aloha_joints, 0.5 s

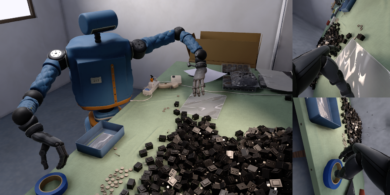R joints 78 28 -32 52 -110 67 98, 788 -309 815, 50 -14 -86, 28 96 0, 40, tips 17 19 124, 26 75 125, 6 75 124, -15 75 121. L joints 61 107 -62 110 122 -35 -63, 466 523 827, 25 18 -95, -69 72 -5, 96, tips 16 30 113, 31 -122 113, 6 -123 114, -20 -123 111. Torso joints 194. Camera 1553 -164 1420, -85 27 -44, 32 94 -5
[1.071, 1.874, -1.087, 1.914, 2.124, -0.615, -1.099, 1.00, 0.016, 0.030, 0.113, 0.031, -0.122, 0.113, 0.006, -0.123, 0.114, -0.020, -0.123, 0.111, 1.355, 0.495, -0.560, 0.913, -1.927, 1.176, 1.718, 0.42, 0.017, 0.019, 0.124, 0.026, 0.075, 0.125, 0.006, 0.075, 0.124, -0.015, 0.075, 0.121, 0.194]

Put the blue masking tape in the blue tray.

[1.071, 1.874, -1.087, 1.914, 2.124, -0.616, -1.099, 1.00, 0.016, 0.030, 0.113, 0.031, -0.122, 0.113, 0.006, -0.123, 0.114, -0.020, -0.123, 0.111, 1.385, 0.499, -0.572, 0.838, -2.014, 1.089, 1.841, 0.42, 0.017, 0.019, 0.124, 0.026, 0.075, 0.125, 0.006, 0.075, 0.125, -0.015, 0.075, 0.121, 0.194]
